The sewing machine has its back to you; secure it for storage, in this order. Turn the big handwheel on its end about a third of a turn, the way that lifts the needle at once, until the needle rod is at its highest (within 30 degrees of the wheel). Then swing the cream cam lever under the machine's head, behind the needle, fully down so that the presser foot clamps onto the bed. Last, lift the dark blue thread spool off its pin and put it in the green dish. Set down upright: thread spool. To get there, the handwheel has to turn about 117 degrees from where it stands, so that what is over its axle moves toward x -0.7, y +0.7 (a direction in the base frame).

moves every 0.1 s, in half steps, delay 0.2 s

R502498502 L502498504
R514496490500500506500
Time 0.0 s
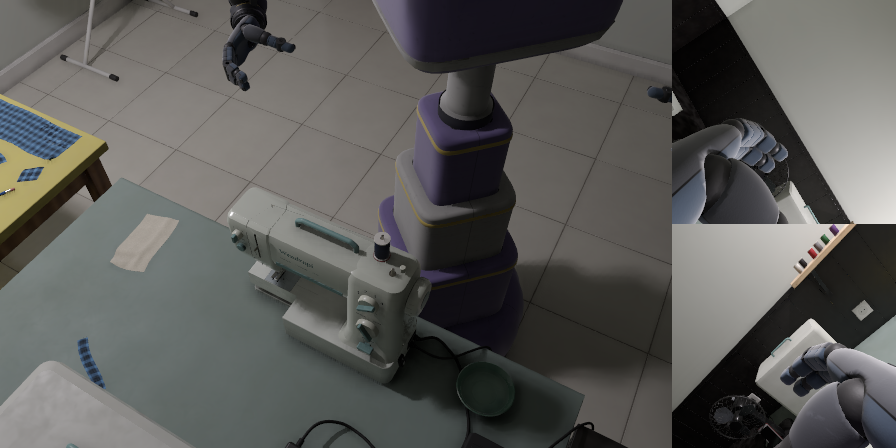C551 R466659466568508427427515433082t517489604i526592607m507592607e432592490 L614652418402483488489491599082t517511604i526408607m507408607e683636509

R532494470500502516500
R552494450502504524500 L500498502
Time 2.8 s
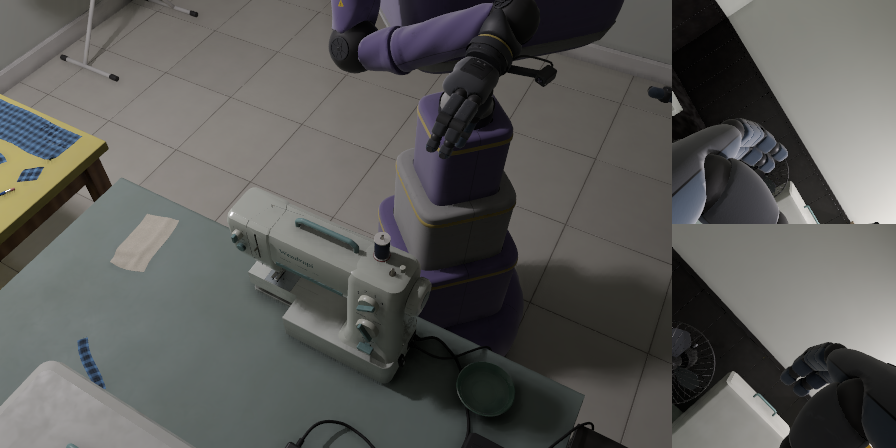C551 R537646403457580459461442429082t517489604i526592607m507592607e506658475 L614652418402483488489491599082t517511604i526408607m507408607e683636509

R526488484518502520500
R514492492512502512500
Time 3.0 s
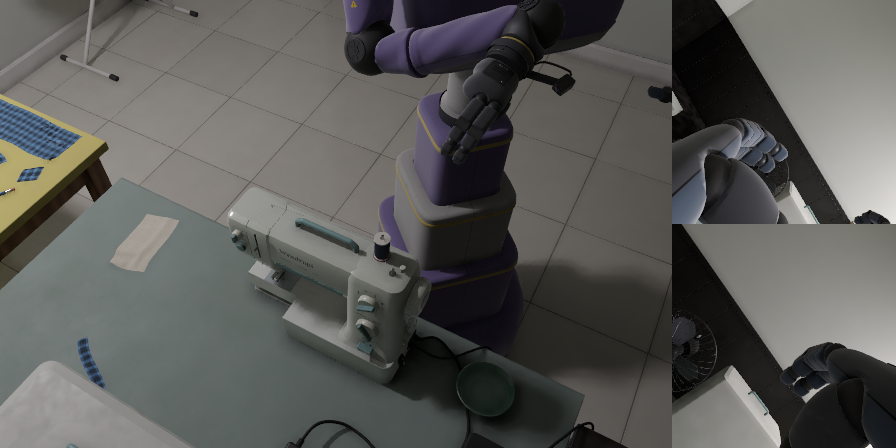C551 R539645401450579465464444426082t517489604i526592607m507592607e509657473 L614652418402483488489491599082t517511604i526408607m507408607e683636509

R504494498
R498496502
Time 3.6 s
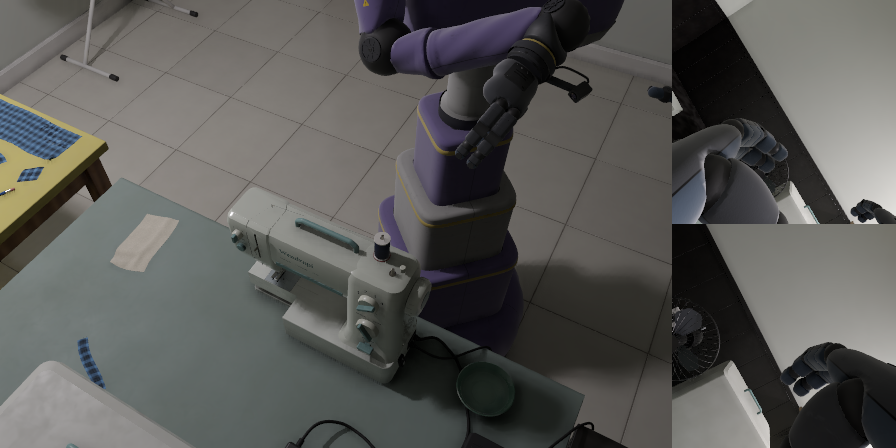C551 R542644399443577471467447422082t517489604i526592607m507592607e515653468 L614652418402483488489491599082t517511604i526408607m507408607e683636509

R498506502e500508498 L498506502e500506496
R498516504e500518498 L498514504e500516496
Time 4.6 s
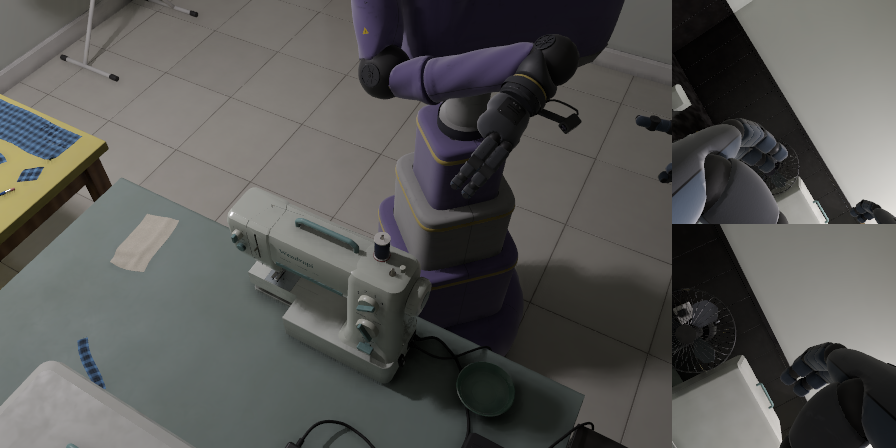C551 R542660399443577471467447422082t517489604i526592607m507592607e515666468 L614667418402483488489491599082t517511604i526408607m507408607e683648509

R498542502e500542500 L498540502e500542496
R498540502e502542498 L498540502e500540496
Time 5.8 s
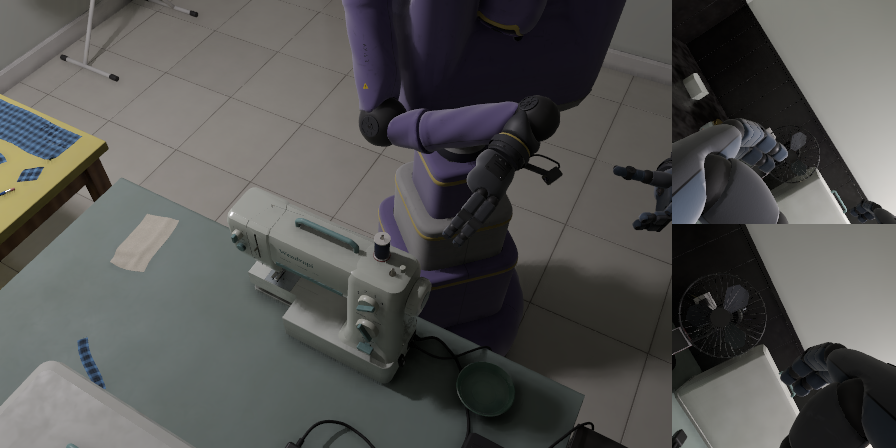C551 R542688399443577471467447422082t517489604i526592607m507592607e515696468 L614696418402483488489491599082t517511604i526408607m507408607e684677508

R498540502e500544496 L500538502e502542496
R498540502e500544496 L500540502e502542496
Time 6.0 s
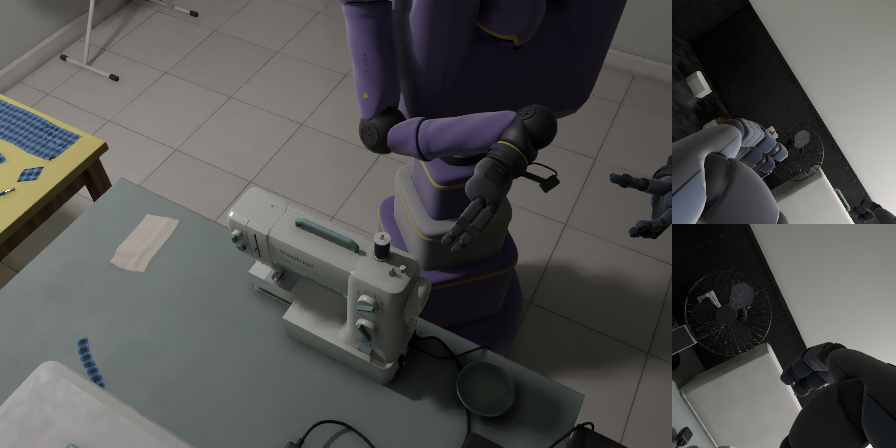C551 R542692399443577471467447422082t517489604i526592607m507592607e515698468 L614699418402482488489491599082t517511604i526408607m507408607e684680508

R498538502e500542496 L498538502e502542496
R498538502e502542496 L498538504e502542496
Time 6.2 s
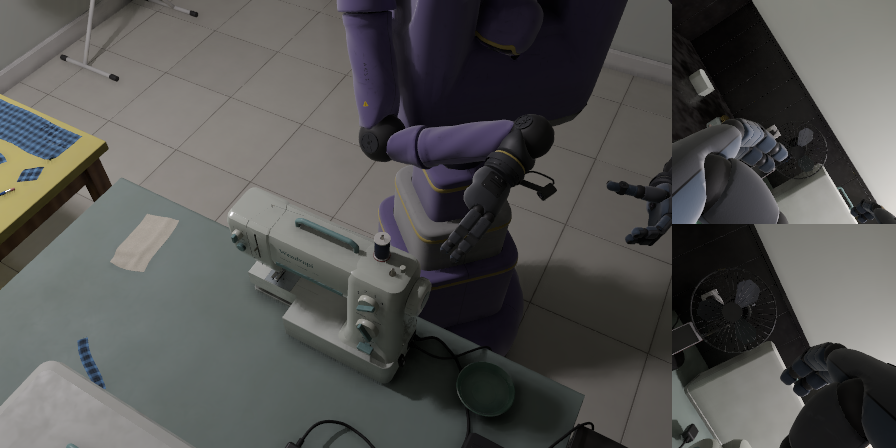C551 R542696399443577471467447422082t517489604i526592607m507592607e515703467 L614704418402483488489491599082t517511604i526408607m507408607e684684507

R498538502e502542496 L498538504e502542496
R498538502e502542496 L498538502e502542496
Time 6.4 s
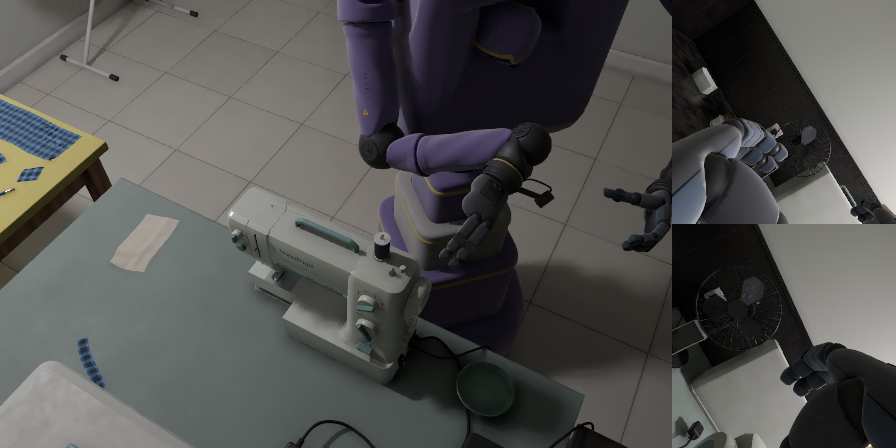C551 R542701399443577471467447422082t517489604i526592607m507592607e515708467 L614708418402483488489491599082t517511604i526408607m507408607e685689507

R498538502e502542496 L500538502e502540496
R498534502e504542498 L500534502e504538496
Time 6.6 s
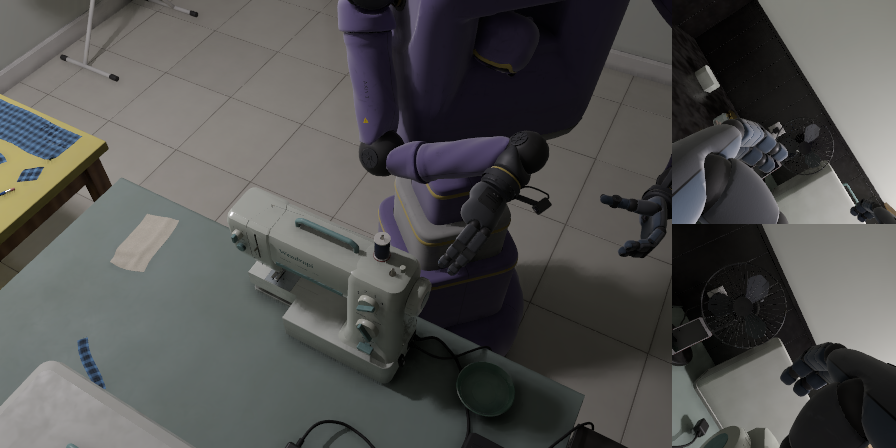C551 R542705399443577471467447422082t517489604i526592607m507592607e515713467 L614713418402482488489491599082t517511604i526408607m507408607e685694507

R498528504e510544500 L498526502e506536496
R500518504e516540506 L498518502e508530496
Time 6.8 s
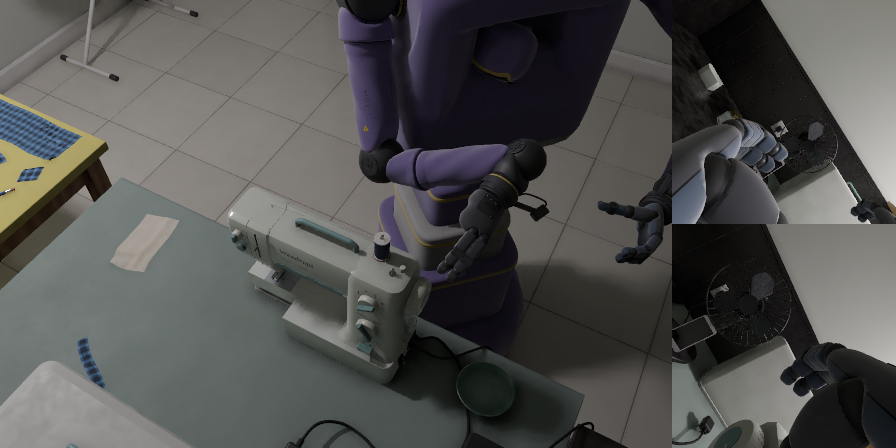C551 R542710399443577471467447422082t517489604i526592607m507592607e515720467 L614718418402483488489491599082t517511604i526408607m507408607e686700507

R500508502e514524506 L498508502e504516496
hold
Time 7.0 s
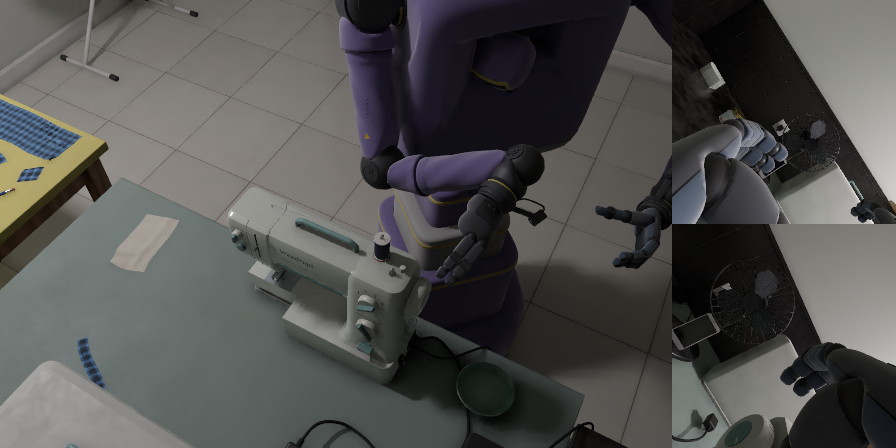C551 R542712399443577471467447422082t517489604i526592607m507592607e516722467 L614720418402483488489491599082t517511604i526408607m507408607e686702507

hold
hold
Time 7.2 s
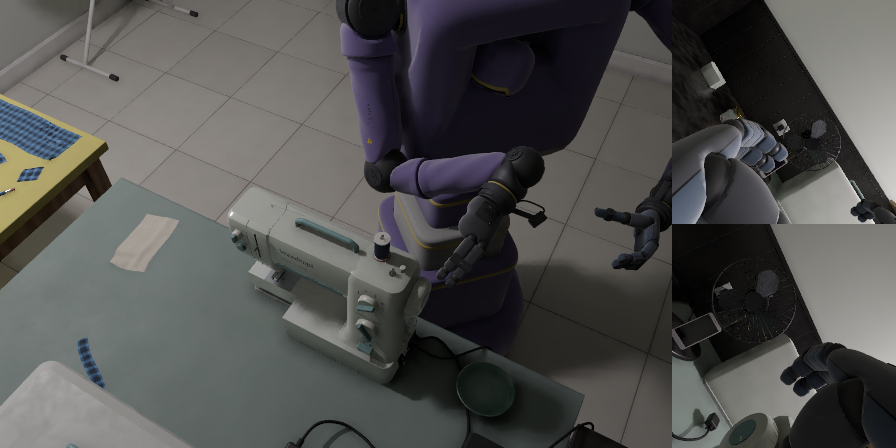C551 R542713399443577471467446422082t517489604i526592607m507592607e517725467 L614721418402482488489491599082t517511604i526408607m507408607e687704507

hold
R498500502
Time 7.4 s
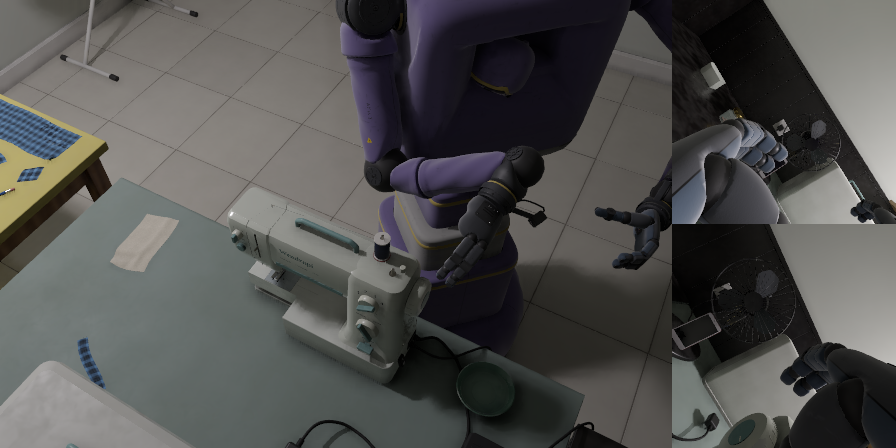C551 R542713399443577471467446422082t517489604i526592607m507592607e517725468 L614721418402483488489491599082t517511604i526408607m507408607e687704507

R496500500502500498500
R492500494508500494500
R486500486516500490500
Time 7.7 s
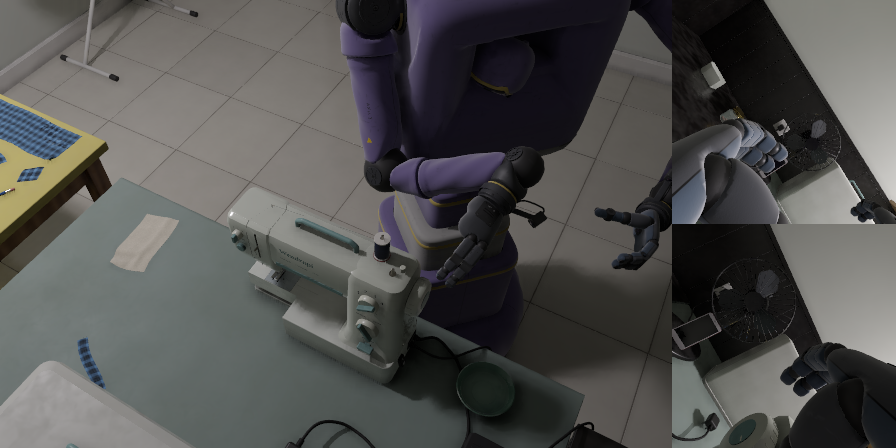C551 R542713399443577471467447422082t517489604i526592607m507592607e517725468 L614721418402483488489491599082t517511604i526408607m507408607e687704507

R482500480522500486500
R480500478526500484500
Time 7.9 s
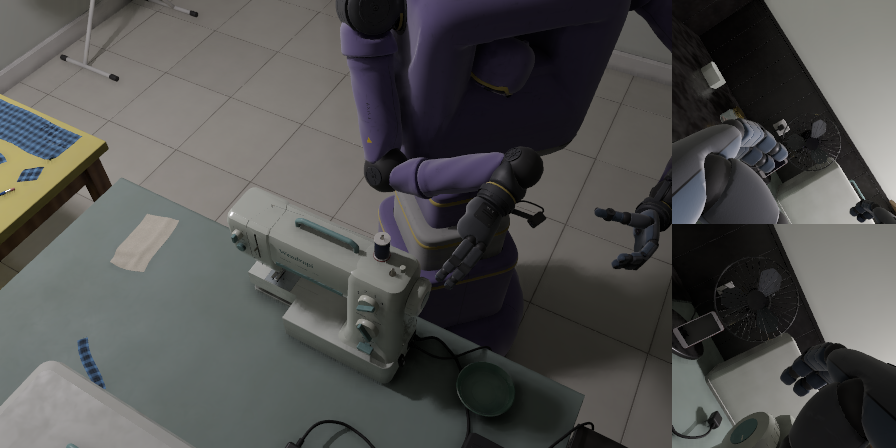C551 R542713399445579473466449421082t517489604i526592607m507592607e517725467 L614721418402483488489491599082t517511604i526408607m507408607e687704507

R478504480528498484500
R478508482530498484500
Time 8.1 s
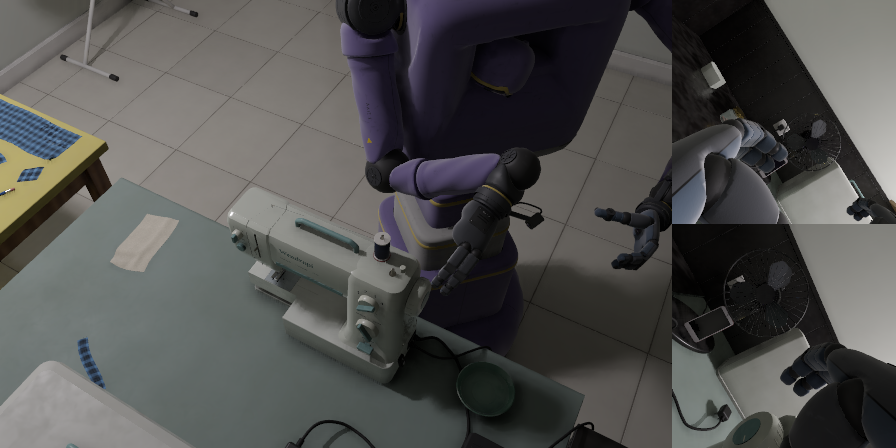C551 R540714396449583480464457417082t517489604i526592607m507592607e518724466 L614721418402483488489491599082t517511604i526408607m507408607e687704507

R478512484530500482500
R480518486528502482500
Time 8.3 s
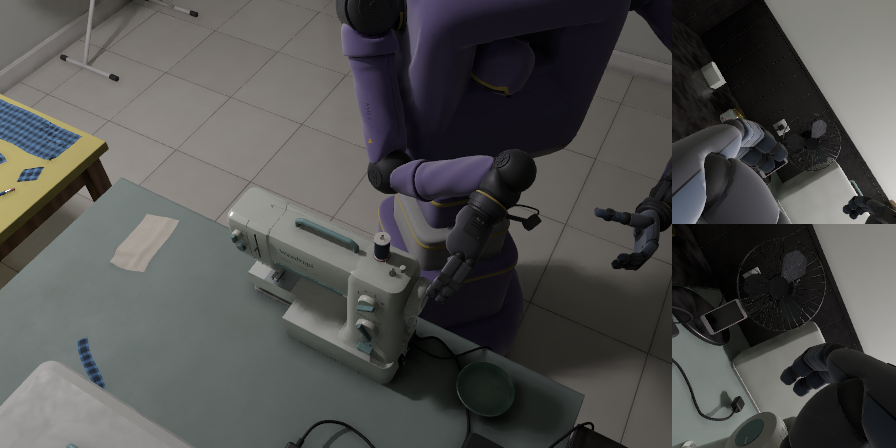C551 R538714394454588488462469413082t517489604i526592607m507592607e519723464 L614721418402483488489491599082t517511604i526408607m507408607e687704507

R480526490528500484500
R480532496526500484500
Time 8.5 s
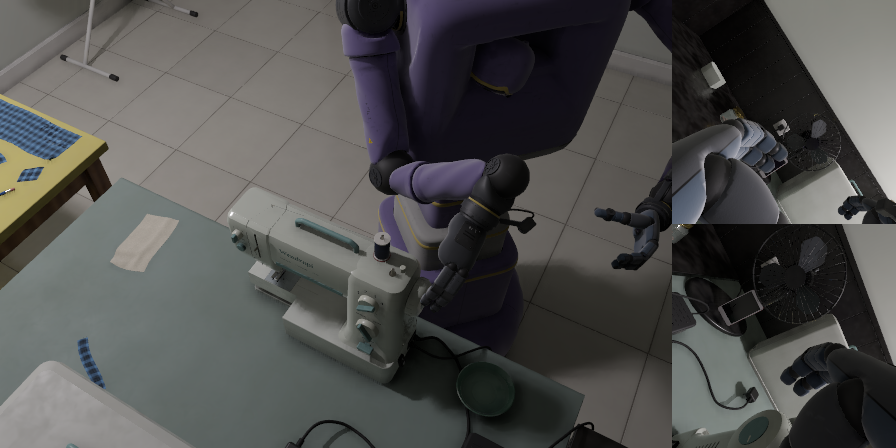C551 R536716392460591499461481410082t517489604i526592607m507592607e520721462 L614721418402483488489491599082t517511604i526408607m507408607e687704507

R480534500522500486500
R484532504518500490500
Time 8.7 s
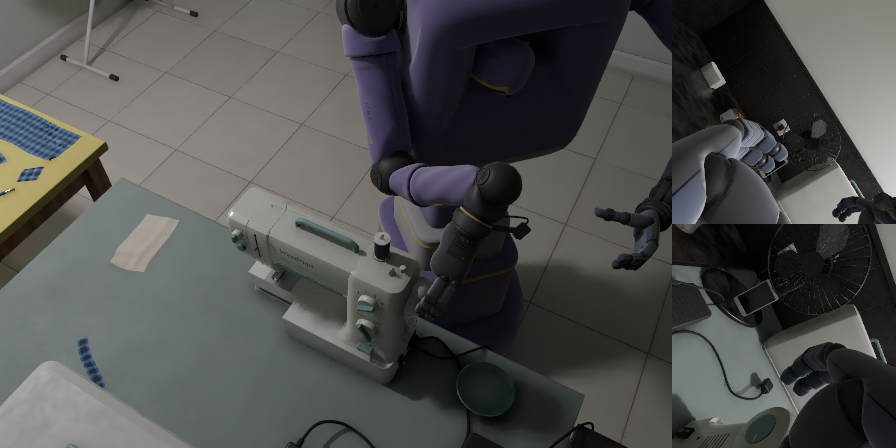C551 R534719391465593508460493409082t517489604i526592607m507592607e521720461 L614721418402483488489491599082t517511604i526408607m507408607e687704507

R488524504512500494500
R492514504506500496500
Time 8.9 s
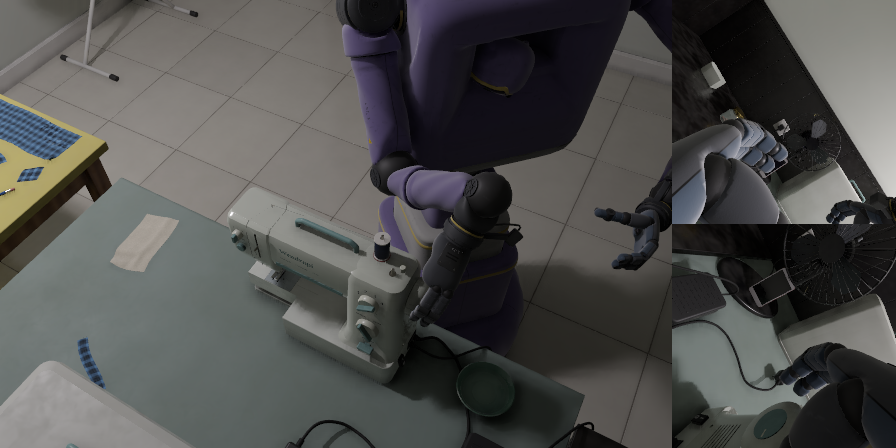C551 R531724391471594518460506409082t517489604i526592607m507592607e520720461 L614721418402483488489491599082t517511604i526408607m507408607e687704507

R494506504502500498500
hold
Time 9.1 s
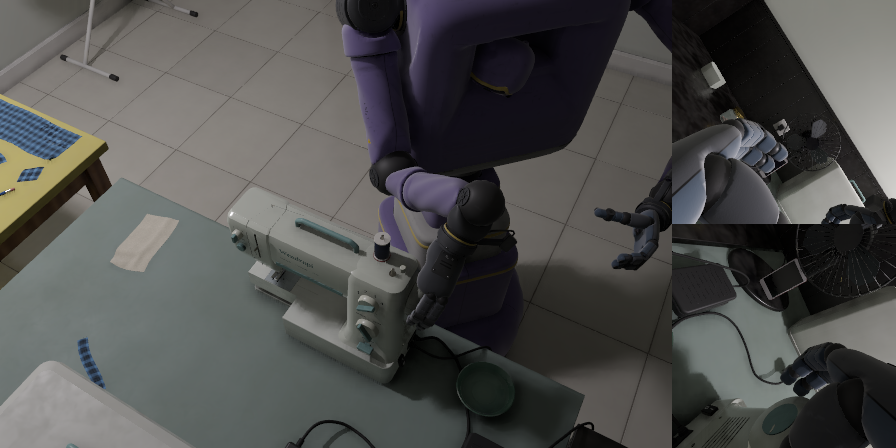C551 R531726391473594522460510409082t517489604i526592607m507592607e520721461 L614721418402483488489491599082t517511604i526408607m507408607e687704507

R498498502
hold
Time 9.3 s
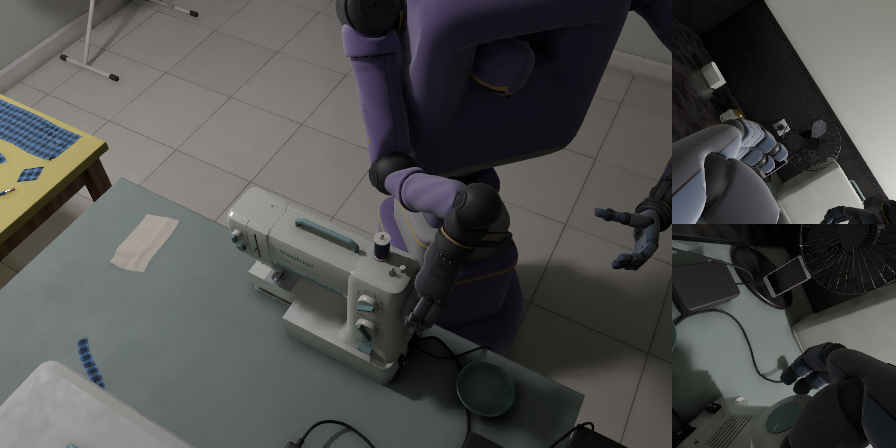C551 R530727392474594523460511409082t517489604i526592607m507592607e520721461 L614721418402483488489491599082t517511604i526408607m507408607e687704507

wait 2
R498496502
R498494502
hold
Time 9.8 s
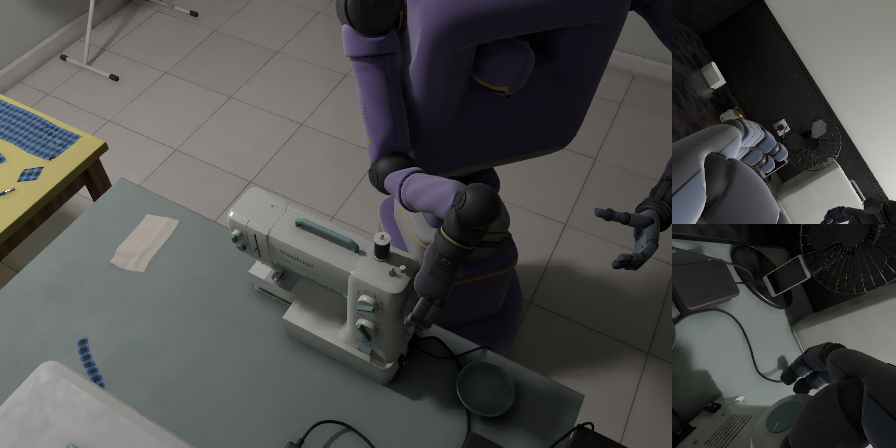C551 R530727392474594522460511409082t517489604i526592607m507592607e520721461 L614721418402483488489491599082t517511604i526408607m507408607e687704507

hold
hold
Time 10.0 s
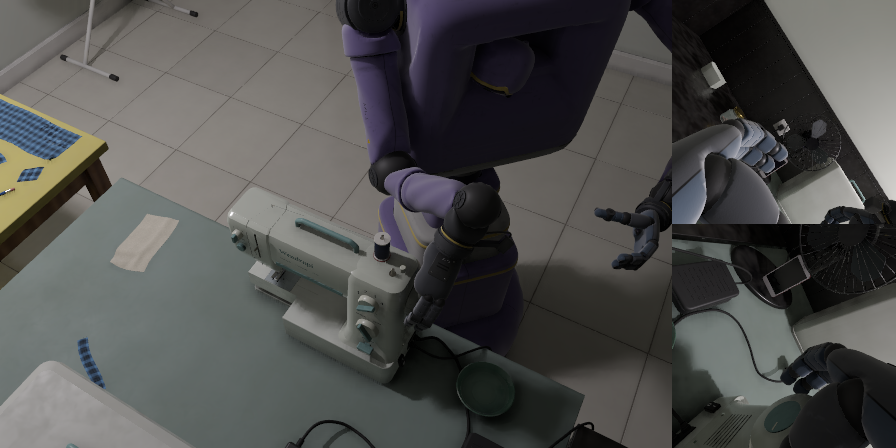C551 R530726392474594522460511409082t517489604i526592607m507592607e520721461 L614721418402483488489491599082t517511604i526408607m507408607e687704507

Rt500504501i500495500m500495500
hold
Ri500495500m500495500
Rt500507501i500495500m500495500
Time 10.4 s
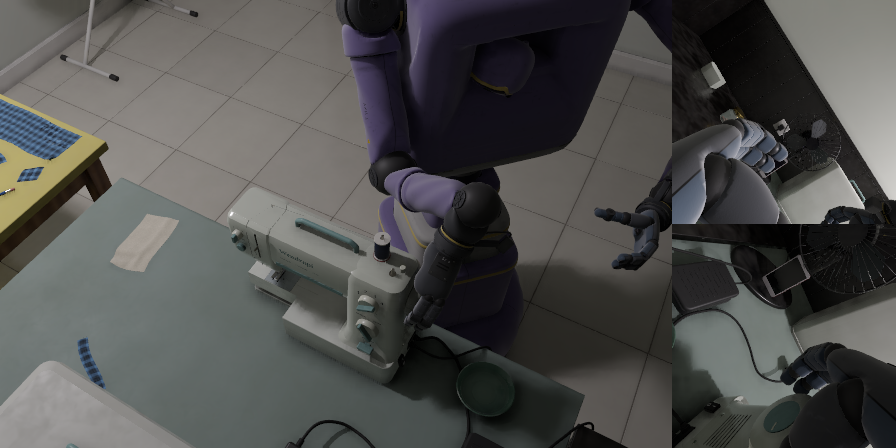C551 R530726392474594522460511409082t517490604i526591607m507591607e520721461 L614721418402483488489491599082t517511604i526408607m507408607e687704507

Ri500495500m500495500
Rt500505500i500495500m500495500
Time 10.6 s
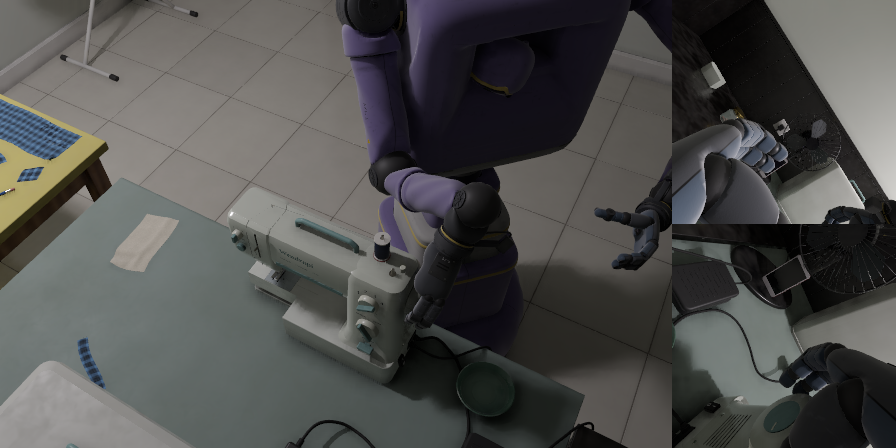C551 R530726392474594522460511409078t517493605i526587607m507587607e520721461 L614721418402483488489491599082t517511604i526408607m507408607e687704507

Rt500504500i500495500m500501500
Rt500503500i500495500
